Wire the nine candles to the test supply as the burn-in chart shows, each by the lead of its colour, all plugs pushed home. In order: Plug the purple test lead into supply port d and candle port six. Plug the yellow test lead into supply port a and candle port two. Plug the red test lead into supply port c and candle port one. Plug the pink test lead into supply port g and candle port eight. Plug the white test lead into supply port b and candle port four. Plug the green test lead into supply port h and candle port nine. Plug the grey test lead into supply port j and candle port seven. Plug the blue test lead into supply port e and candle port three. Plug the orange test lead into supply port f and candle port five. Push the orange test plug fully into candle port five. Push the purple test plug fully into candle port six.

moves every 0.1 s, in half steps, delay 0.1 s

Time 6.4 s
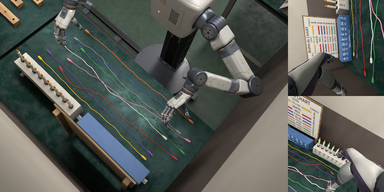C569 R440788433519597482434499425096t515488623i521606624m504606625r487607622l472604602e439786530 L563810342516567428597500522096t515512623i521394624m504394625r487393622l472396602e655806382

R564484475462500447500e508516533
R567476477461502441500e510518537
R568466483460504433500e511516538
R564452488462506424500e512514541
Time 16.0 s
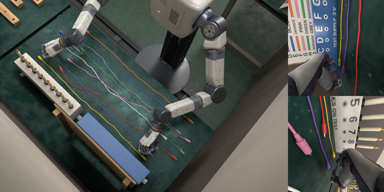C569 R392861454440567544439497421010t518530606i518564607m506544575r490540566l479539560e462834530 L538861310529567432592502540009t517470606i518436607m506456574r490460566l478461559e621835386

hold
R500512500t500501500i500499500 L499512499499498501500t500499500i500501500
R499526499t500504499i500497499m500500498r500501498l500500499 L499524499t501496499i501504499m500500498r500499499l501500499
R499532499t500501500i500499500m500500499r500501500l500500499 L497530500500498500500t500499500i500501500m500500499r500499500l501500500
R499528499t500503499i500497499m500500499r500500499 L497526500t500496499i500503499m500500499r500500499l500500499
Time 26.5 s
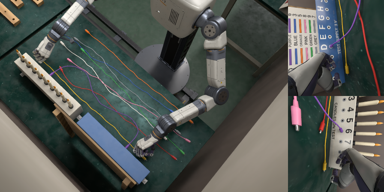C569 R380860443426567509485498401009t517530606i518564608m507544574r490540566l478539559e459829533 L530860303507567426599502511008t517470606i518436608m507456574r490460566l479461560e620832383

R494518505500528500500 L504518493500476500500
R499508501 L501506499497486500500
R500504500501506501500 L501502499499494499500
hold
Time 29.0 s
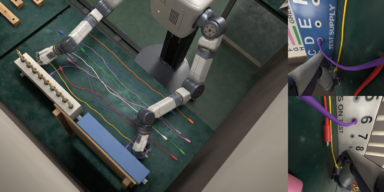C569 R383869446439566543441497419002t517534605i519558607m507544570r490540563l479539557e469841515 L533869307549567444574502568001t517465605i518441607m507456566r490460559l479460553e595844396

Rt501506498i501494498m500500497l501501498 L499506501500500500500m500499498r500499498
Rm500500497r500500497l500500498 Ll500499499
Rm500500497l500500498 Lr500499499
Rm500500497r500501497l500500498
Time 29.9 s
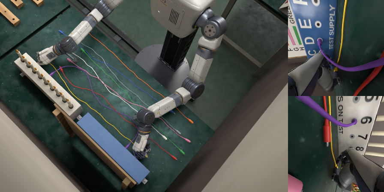C569 R383869446439566543441497419002t517535606i519558607m507544563r490541557l479541552e469841515 L533869307549567444574502568001t517464605i518441607m507455563r490458556l478458551e595844396

R504458496499486499500i500486492r500501499 L497472503501514499500t502485492r499499500
R509440495500474497500t503515492 L497466503501526499500i501514491
R514422489500466497500t504510495i496490493 L500466503501534499500
R532430475500462497500t504508496i499491494m500501499 L500468503503540497500
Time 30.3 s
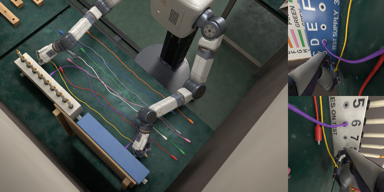C569 R384861444436567537449498414000t516536606i522557608m507545563r490543556l478542551e467839519 L532864308544567441579501561001t518464606i518442608m507455563r490457556l478458551e598844395

R556450455499460496500t503510495i499489493 L500468503503542497500
R577476436499458496500t502509495i499490494 L499468501503542497500
R584492429500458497500t502511495 L501470501504542499500
R587500426500458497500t502510495i502491495 L506470497503542497500
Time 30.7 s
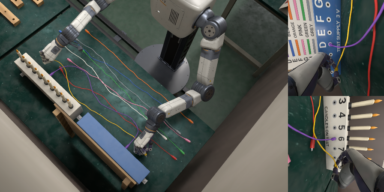C569 R394851436430569518474498404002t518535606i518557608m507546562r490543556l478542551e464836524 L531858308528567431593498536001t518464606i519442608m507455563r489457556l478458551e609841390

R584502426500460497500t502511494i502490494 L511472495503542497500
R584502426500460497500i502491495 L519476491502542496500
R586502427501460499500t501509496i502493496 L524484488502542496500
R587500426500458500500t501510495i502491495 L527492485502542496500
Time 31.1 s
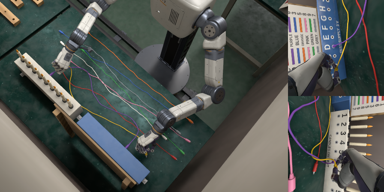C569 R411851420428570498502499400002t518535606i518557608m507546562r490543556l478542551e464837521 L532852307509568427600495508001t518464606i519442608m507455563r489457556l478458551e620833384

R587502426500458500500t501507497i501493496 L530498482502542496500
R587502426500458500500t501509496i501492495 L529502481502544496500
R587502426500460500500t501510495i501490494 L526506478500544497500e526464484
R574506430499460501500t502512493i502489493 L519508474499542496500
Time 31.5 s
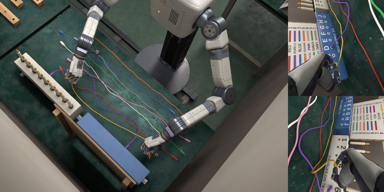C569 R429851405432569478530500405002t518535606i519557608m507546562r490543556l478542551e464836516 L537851305490568427597492479001t518464606i519442608m507455563r489457556l478458551e631823379

R554510432499460501500t502514492i503488492 L511512471497542497500
R527514441499458501500t501512493i502489493 L501512472497542497500
R501516452499458501500t502513493i502488492 L491514473499542499500
R485516467497462503500t502515492i503486492 L488510478499540499500
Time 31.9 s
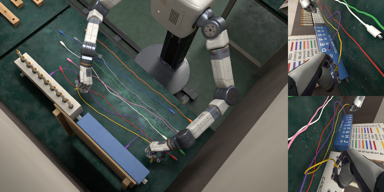C569 R442853391439569460556500417002t518535606i518557608m507546562r490543556l478542551e462833509 L539853299471567432587489452001t518464606i519442608m507455563r489457556l478458551e629820376

R484510483499468501500t502516491i503486491 L489508486497534500500
R490504493499478501500 L493504493497522500500
Rt501511494i502489494 L497502497499510499500
R500500500t500507496i501493496
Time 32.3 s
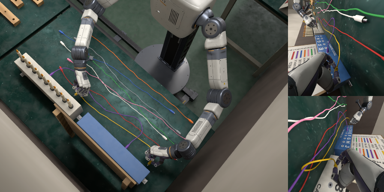C569 R440855386449567447573501431002t519535606i518557608m507546562r490543556l478542551e458827506 L536855296456567440574488433001t518464606i519442608m507455563r489457556l478458551e620819373

hold
hold
hold
hold
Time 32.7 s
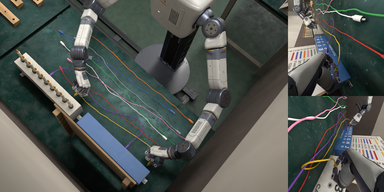C569 R440855385449567446573500432002t518535606i518557608m507546562r490543556l478542551e458827506 L536855296456567440573488432001t518464606i519442608m507455563r489457556l478458551e619818373

hold
R496510496501490499500 L495508491504502496500
R490518493503482497500 L489514486507504493500
R489516488503484497500 L486514488507504493500
R492508491 L490510493
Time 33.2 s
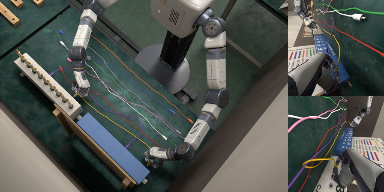C569 R439857385453568444577501436002t518535606i518557608m507546562r490543556l478542551e457826505 L535856295456569443572488431001t518464606i519442608m507455563r489457556l478458551e615817371

R497500494 L496504496
R497500497 L499498496
R497500497 L497500497
R496502496 L496500496
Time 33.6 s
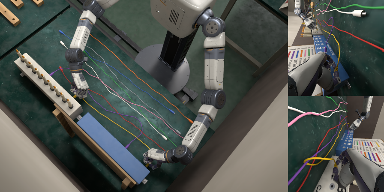C569 R438858383455568442579501439002t518535606i518557608m507546562r490543556l478542551e457825503 L534857294457571444571488430001t518464606i519442608m507455563r489457556l478458551e612816370

R495500494 L495502494
R495500494 L495500494499500501500
Rt500509496i502492495 L495500494
Rt500510495i502490494
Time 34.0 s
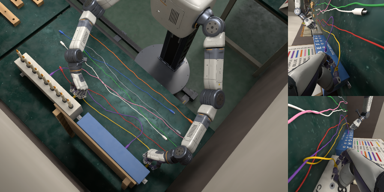C569 R437858383455569443579500439002t518535606i518557608m507546562r490543556l478542551e457825502 L533858293457571444571488430001t518464606i519442608m507455563r489457556l478458551e610816370

Rt500512494i502489493
Rt500514493i502488492
Rt501515492i503486491
Rt501517491i502484490 Lt502483490i503516490r500500499
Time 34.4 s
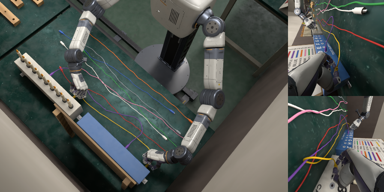C569 R437858383455569443579500439002t518535606i519557608m507546562r490543556l478542551e457825502 L533858293457570444571488430001t518464606i519442608m507455563r489457556l478458551e610816370

Rt502518491
R497500494t503518490 L495500494
R493500493499500501500i502484489 L493500493t503483490
R489500488 L490502490
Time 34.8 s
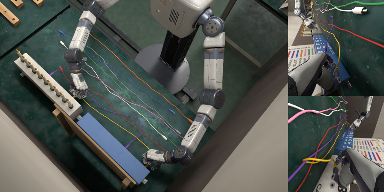C569 R437858383455569443579500439002t517535606i520557608m507546562r490543556l478542551e457825502 L533857293457570444571488430001t518464606i519442608m507455563r490457556l478458551e610816370

R488502487497502500500 L488502487
R483502485 L485502487
R482502484 L483502485
R478502482 L481504482499498501500
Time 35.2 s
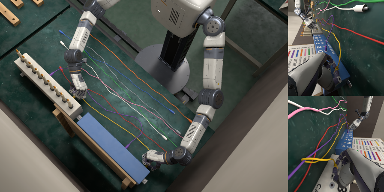C569 R437858382455568442579500439002t519534606i519557607m507546562r490543556l478542551e458825501 L532857292457570444571488430001t520464606i519442607m507455563r490457556l478458551e607815370

R475502479 L479504478
R476502481 L481502480
hold
hold
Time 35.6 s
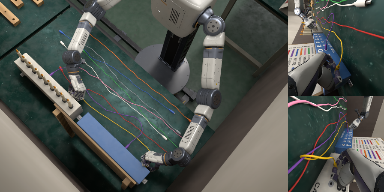C569 R435857380455568442579499439002t521535606i519557607m507546562r490543556l478542551e458825498 L531857291457570443571488431001t522464606i519442607m507455563r489457556l478458551e604814369

Rt498517491
Lt498487493i502512493
L493502493t499495498i500505498
L500502500t500501500i500499500
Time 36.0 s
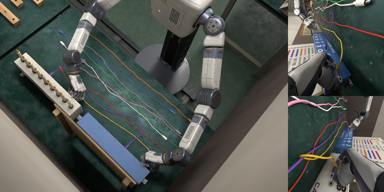C569 R435857380455568442579499439002t521535606i519557607m507546562r490543556l478542551e458825498 L531857291456569443571487431001t522464606i520442607m507455563r489457556l478458551e604814369

Rt499518490i503484491 L508504509499496501500
L515506516496496504500t500501500i500499500
L512508513496498504500
hold
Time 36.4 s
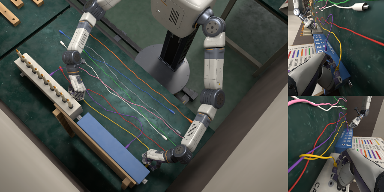C569 R435857380455568442579499438002t521535606i519557607m507546562r490543556l478542551e458824498 L533857293456567440573487432003t522465606i519440607m507455563r490457556l478458551e611817371

hold
hold
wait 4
L496506496
L496508496i500500499
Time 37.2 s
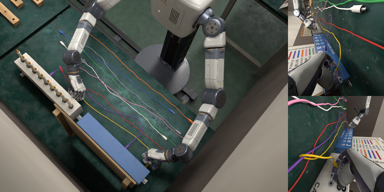C569 R435857380455568442579499438002t521535606i519557607m507546562r490543556l478542551e458825498 L533857293456567440573487432003t522466606i519440607m507455563r490457556l478458551e612818372

hold
hold
hold
L496508496
L496510496
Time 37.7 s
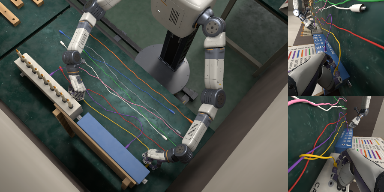C569 R435857380455568442579499438002t521535606i519557607m507546562r490543556l478542551e458824498 L533858293456567440573487432003t522466606i519440606m507455563r490457556l478458551e612818372

Lt501500500
Li500501501
Lt496501500i500503501m500501511r500503510l501503509
hold
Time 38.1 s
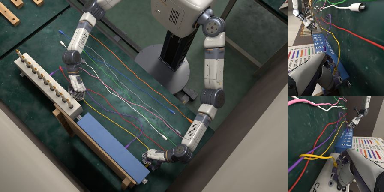C569 R435857380455568442579499438002t521535606i519557607m507546562r490543556l478542551e458824498 L533859293456567440573487432003t522466606i519440607m507455563r490457556l478458551e611818372

Lt497494498i500504498m499500508r500501507l501501506
Lt501486494i502509495m500500499r500499499l500499499
Lt502482490i503513491m500500497l501500497
Lm500500497r500500497l501500497
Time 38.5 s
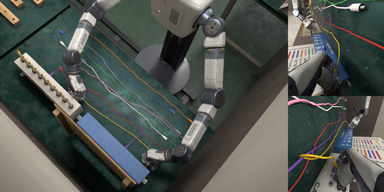C569 R435857380455568442579499438002t521535606i519557607m507546562r490543556l478542551e458824498 L533859293456567440573487432000t519464606i519442607m506456572r490459564l479460558e611818372

Lt502483490i503515490m500500497r500500497l501499498
L496502496m500500497l501500498
L495498494m500500497r500499497l500500498
Lm500500497l500500498
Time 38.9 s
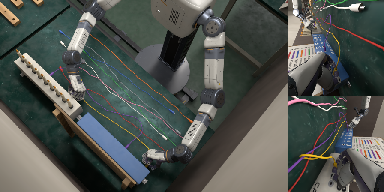C569 R435857380455568442579499438002t521535606i519557607m507546562r490543556l478542551e458824498 L533859293456567440573487432000t519464606i518441607m506456568r490459561l479460555e612818372

hold
Lm500500497r500499497l500499498
hold
hold
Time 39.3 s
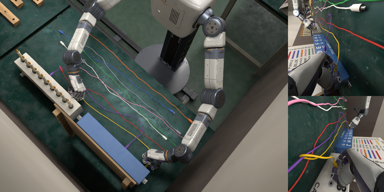C569 R435857380455568442579499438002t521535606i519557607m507546562r490543556l478542551e458824498 L533858293456567440572487432000t519464606i518441607m507456565r490458557l478460552e611818372

L493500490t502483490i503515491m500499499r500499499l500499499
L490500487499498501500
L488498484
L484500483
L482500481
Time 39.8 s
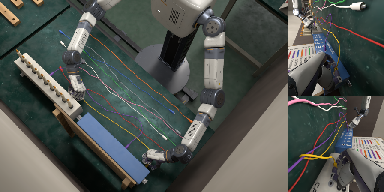C569 R435857380455568442579499438002t521535606i519557607m507546562r490543556l478542551e458825498 L533858292456566440573487433000t521463606i519441607m506455563r490457556l478458551e611818371

L482500481
L485502484
hold
hold
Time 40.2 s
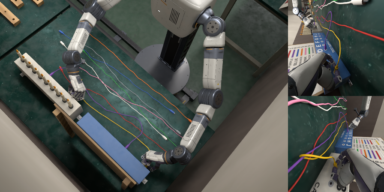C569 R435857380455568442579499438002t521535606i519557607m507546562r490543556l478542551e458824498 L531858291456566439573487433000t522463606i519441607m506455563r490457556l478458551e608817371

hold
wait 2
L495504494t500492496i501509496
L497504497t500499500i500501500
L504504504t500502500i500499500
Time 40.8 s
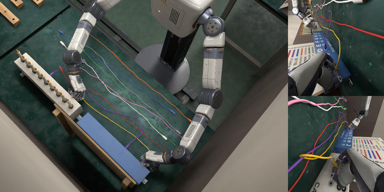C569 R435857380455568442579499438002t521535606i519557607m507546562r490543556l478542551e458824498 L531858291456566439573487433000t522463606i520441608m506455563r490457556l478458551e608817371

L511506512503500500500
L510506510
L504504504501502499500
hold
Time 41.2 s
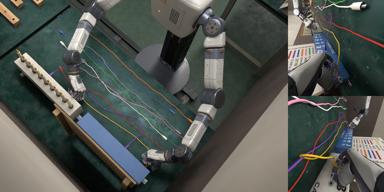C569 R435857380455568442579499438002t521535606i519557607m507546562r490543556l478542551e458824498 L533858293455566440573488433003t522465606i519440608m506455563r490457556l478458551e611818372

R486504491
Lt500499500
hold
hold
L496506498i500500499
L494506497
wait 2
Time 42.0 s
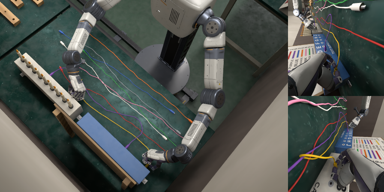C569 R435857380455568442579499438002t521535606i519557607m507546562r490543556l478542551e458824498 L533858293455566440573487432003t522465606i519440607m506455563r490457556l478458551e611818372

hold
Lt496501501i499504501m500501511r500502510l501503508
hold
Li499499500
Lt500493496i501504497m500500501r500500501l500500501
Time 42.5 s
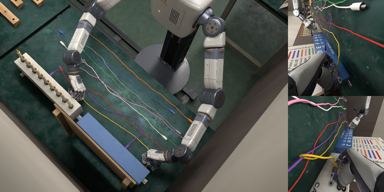C569 R435857380455568442579499438002t521535606i519557607m507546562r490543556l478542551e458824498 L533858293455567440572488432002t519466607i518442608m507457572r490460564l479461557e611818371

Lt501486492i502510493m500500497r500500497l500499498
Lt501483490i503515491l501500497
Lm500500497r500500497l501499497
Lt501483491i503515491m500500497r500500497
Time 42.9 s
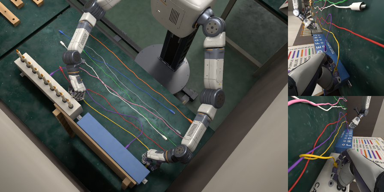C569 R435857380455568442579499438002t521535606i519557607m507546562r490543556l478542551e458824498 L533858293455567440572487432000t518464606i518441607m507457571r490459563l479461557e611818371

Lm500500497l500499498
L496504496m500500497r500500497l500500498
L496502496
Lt501484490m500500497r500499497l500499498
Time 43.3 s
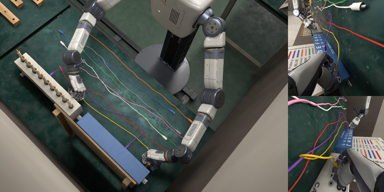C569 R435857380455568442579499438002t521535606i519557607m507546562r490543556l478542551e458824498 L533858293455566440573488432000t519464606i519441607m507456567r490459560l479460554e611818371

hold
hold
L495502494500498500500i502516490m500499498r499499498l500499499
L492502491
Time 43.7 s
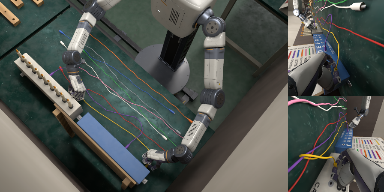C569 R435857380455568442579499438002t521535606i519557607m507546562r490543556l478542551e458824498 L533858292456567440573488433000t519464606i520441607m507456564r490458557l478459552e611818371

L489502488499500501500
L486502485499500501500
L484502483
L481502482
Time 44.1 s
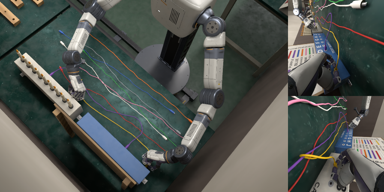C569 R435857380455568442579499438002t521535606i519557607m507546562r490543556l478542551e458824498 L532858292456566440573488433000t519464606i520441607m507455563r490458556l478458551e610818371

hold
hold
hold
R493504496t499514493i502488493 L493504493t500487493i501512493r500499500
R500502500t500505498i501495498 L497504497t500496498i500504498
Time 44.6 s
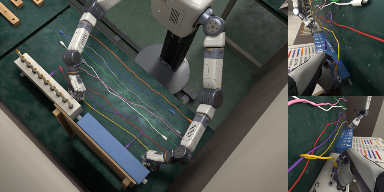C569 R435857380455568442579500438002t521535606i519557607m507546562r490543556l478542551e458824498 L532858291456566440573488433000t520464605i520441607m507455563r490458556l478458551e608817371

R500496500t500499500i500501500 L500502500t499501500i499499500r500501500
R501490501t500498500i500502500 L500494503t500501500i498499500r500501500
R507478507t500498500 L503482506
R515468516500502500500i500500499 L507474507500498500500t500501500
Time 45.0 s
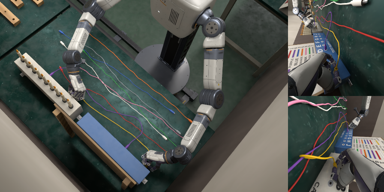C569 R435857380455568442579500438003t521534606i519559608m507546562r490543556l478542551e458824499 L532857291456566439573488433002t520465605i521440607m507455563r490458556l478458551e610818371

R523470528501510501500t499497500i500505500m500499505r500499502l500499501 L515474513500492500500t500503500i500497500
R530478535500518500500t498497500i499505500m500498507r500498506l501498505 L518478519501484501500t499504501i499496500m500501505r500501502l500501501e558502509
R524486543500528500500t497497501m500499508r500499504l500499504 L521484522500474503500t498504501i498496500m500500506r500501506l501503503e569506515
R513490548500536500500m499499507r500499503l500499503 L522488523500466503500m500500506l500501504
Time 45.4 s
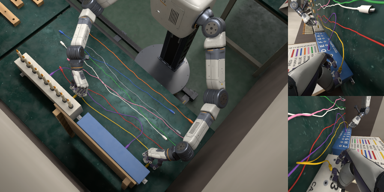C569 R439851385451568445575500433007t520531606i519563607m507544566r490542558l478540553e456825505 L534853294459566437577488437006t520467605i520438607m507456564r490459557l478459552e617818372

R497494549500542500500r500498504l501498503 L523494522498464504500i498499501m500500506l500501503
R483498549499542501500m500500503 L525496521500464506500m500501505r500500502l500500502
R475500546499542501500l501499502 L528500518501464504500r500500502l501500502
R470500544500540500500r500500502l500500501 L531500515501464504500r500500502
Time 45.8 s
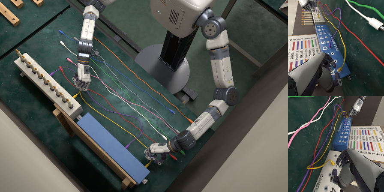C569 R437850396437567462552500414009t518530607i518564607m506543573r490539564l479538558e459831515 L540851298475565428591490460009t518470606i518435608m507457573r490459563l478461556e633819377

R472500543500540500500 L531502512498464504500r500500502l500500502
R470500544499542501500r500501501l500501501 L531502509498464504500r500500502l500500502
R470502544499542501500r500501501 L531504507501464504500
R469500546500542500500l500501501 L532506505501464504500
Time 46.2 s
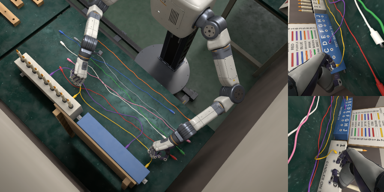C569 R432850405429567478529499404010t518529607i518564607m507544574r490540565l479538558e463835517 L546851300490564424598492481009t518470606i518435608m507457574r490459565l478461558e638820380

R470500544501542501500 L532506505501464504500l501500501
R470500544501540501500 L532506505500464503500
R470502544500540500500 L532506502500464503500
R469502543500540500500 L531508504500464503500
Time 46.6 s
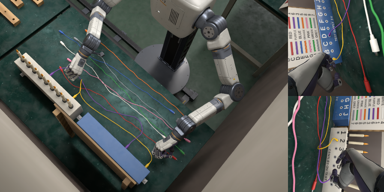C569 R426850415426567499501499400010t518529607i518564607m507544574r490540566l479539559e467839517 L553852301507565424600495505009t518470606i518435608m507457574r490459566l479460559e640825385

R471506542500542500500 L531508504498462504500
R471514542501542501500 L531512504500462503500
R475524537501542501500 L530516505500464503500
R478534532500540503500 L528516504500464503500
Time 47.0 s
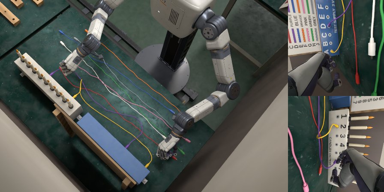C569 R419851424429567519472499404010t518529607i518564607m507544574r490540566l479539559e470842516 L560854302524565428595498531009t518470606i518435608m507457574r490459566l479460560e638832390

R482544525499540501500 L525522504500464503500
R487548521500540500500 L524524502500464503500
R490548515500540500500 L520526503500464503500
R491542511501540501500 L518526502499464501500
